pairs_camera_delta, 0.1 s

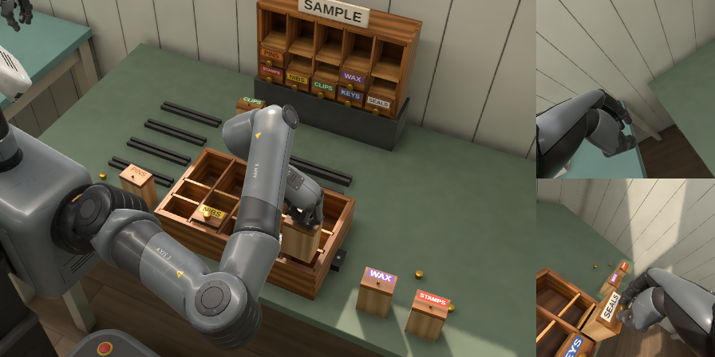R 65 75 1196, 0 68 73, 90 32 -30, 7, tips 17 35 123, 25 60 125, 6 58 124, -14 43 56. L -660 -417 1615, 0 68 73, -34 69 -64, 20, tips 17 -29 124, 25 -65 125, 6 -65 124, -13 -40 66. Base. Camera 1164, 0 -68 -73

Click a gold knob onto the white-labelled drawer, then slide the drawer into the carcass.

R: position x=+1 y=+1 z=+2 rotation rx=+0.0 ry=+1.2 rz=-1.9 grip=-7 thumb thumb_x=+4 thumb_y=+30 thumb_z=-14 index index_x=-2 index_y=-19 index_z=-8 middle middle_x=+0 middle_y=-14 middle_z=-8 ring ring_x=+0 ring_y=-1 ring_z=+0 | L: position x=+0 y=+0 z=+0 grip=+1 thumb thumb_x=+0 thumb_y=+1 thumb_z=+0 index index_x=+0 index_y=+0 index_z=+0 middle middle_x=+0 middle_y=+0 middle_z=+0 ring ring_x=+0 ring_y=+0 ring_z=+0 | base forward=+0 left=+0 turn_left=+0.0
